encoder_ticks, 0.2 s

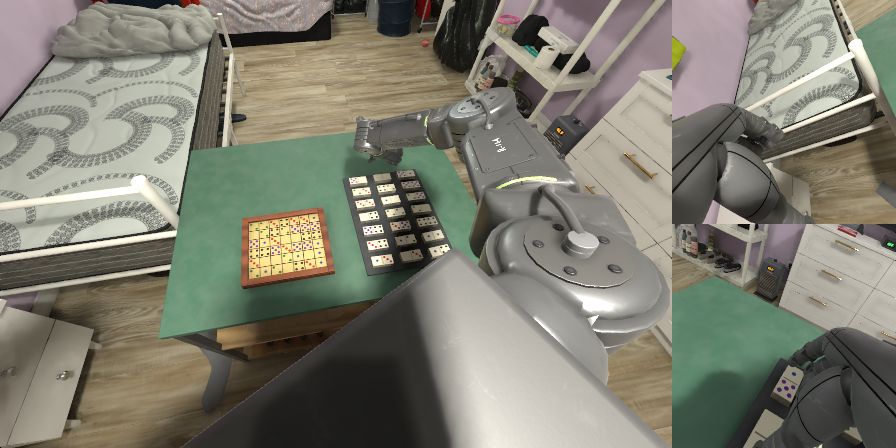R joints 74 53 -112 65 50 -69 154, 545 -535 825, 34 -14 -93, -37 -93 1, 61, tips 13 -11 103, 13 89 104, 5 37 63, -8 34 55, -18 33 50. L joints -55 89 75 125 80 -76 36, 434 364 1135, 0 0 -100, -100 0 0, 81, tips 13 10 103, 18 -89 104, 3 -90 105, -11 -90 102, -24 -88 86. Torso joints 759. Base. Head -35 57. Camera 111 -40 1416, 45 -31 -84, -57 -82 0
2888,2646,778,2784,2619,1259,3796,61,13,-11,103,13,89,104,5,37,63,-8,34,55,-18,33,50,1421,3060,2899,3476,2956,1185,2454,81,13,10,103,18,-89,104,3,-90,105,-11,-90,102,-24,-88,86,759,0,0,2048,1653,2695

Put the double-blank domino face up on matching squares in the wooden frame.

2878,2647,789,2779,2635,1235,3830,61,13,-10,103,13,89,104,5,37,63,-9,34,56,-17,33,51,1421,3060,2898,3476,2956,1185,2454,81,13,10,103,18,-89,104,3,-90,105,-11,-90,102,-24,-88,86,759,0,0,2048,1654,2695
